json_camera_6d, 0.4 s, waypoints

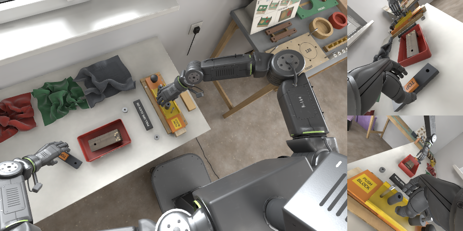R -26 -61 815, -15 26 95, -86 44 -26, 39, tips 12 13 104, 18 64 105, 4 65 106, -11 65 102, -23 67 92. L -460 166 745, -15 27 95, -59 75 -31, 48, tips 13 -9 104, 18 -69 105, 3 -70 105, -10 -70 102, -23 -72 92. Base. Camera 866, 15 -27 -95
{"right": {"position": [-0.026, -0.061, 0.815], "rotation": [0.487, 0.859, -0.158, -0.860, 0.440, -0.258], "gripper": 0.039, "thumb": [0.012, 0.013, 0.104], "index": [0.018, 0.064, 0.105], "middle": [0.004, 0.065, 0.106], "ring": [-0.011, 0.065, 0.102], "little": [-0.023, 0.067, 0.092]}, "left": {"position": [-0.460, 0.166, 0.745], "rotation": [0.793, 0.608, -0.050, -0.591, 0.746, -0.306], "gripper": 0.048, "thumb": [0.013, -0.009, 0.104], "index": [0.018, -0.069, 0.105], "middle": [0.003, -0.070, 0.105], "ring": [-0.010, -0.070, 0.102], "little": [-0.023, -0.072, 0.092]}, "base": [0.000, 0.000, 0.000]}

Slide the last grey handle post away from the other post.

{"right": {"position": [-0.024, -0.050, 0.825], "rotation": [0.489, 0.857, -0.165, -0.859, 0.441, -0.259], "gripper": 0.038, "thumb": [0.012, 0.013, 0.104], "index": [0.018, 0.065, 0.105], "middle": [0.004, 0.065, 0.106], "ring": [-0.011, 0.065, 0.102], "little": [-0.023, 0.067, 0.092]}, "left": {"position": [-0.461, 0.166, 0.745], "rotation": [0.793, 0.608, -0.049, -0.591, 0.746, -0.306], "gripper": 0.048, "thumb": [0.013, -0.009, 0.104], "index": [0.018, -0.069, 0.105], "middle": [0.003, -0.070, 0.105], "ring": [-0.010, -0.070, 0.102], "little": [-0.023, -0.072, 0.092]}, "base": [0.000, 0.000, 0.000]}
